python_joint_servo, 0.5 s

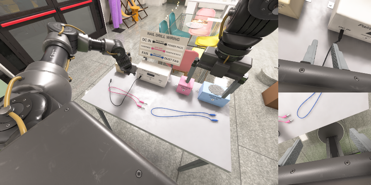R joints 132 -1 -107 95 -67 41 -172, 456 6 1203, 0 0 -100, 0 -100 0, 110. L joints 95 56 -118 94 -47 -22 -43, 612 470 928, 48 12 -87, 24 -97 -1, 33. Torso joints 784. Camera 112 44 1476, 52 37 -77, 58 -81 0
right.servo_j([2.310, -0.017, -1.874, 1.662, -1.176, 0.708, -3.004])
right.gripper.move(0.110)
left.servo_j([1.660, 0.986, -2.063, 1.642, -0.813, -0.380, -0.742])
left.gripper.move(0.033)
torso.move(0.784)

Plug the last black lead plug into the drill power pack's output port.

right.servo_j([2.313, -0.018, -1.874, 1.660, -1.177, 0.710, -3.005])
left.servo_j([1.694, 1.206, -2.120, 1.652, -0.824, -0.415, -0.671])
torso.move(0.783)
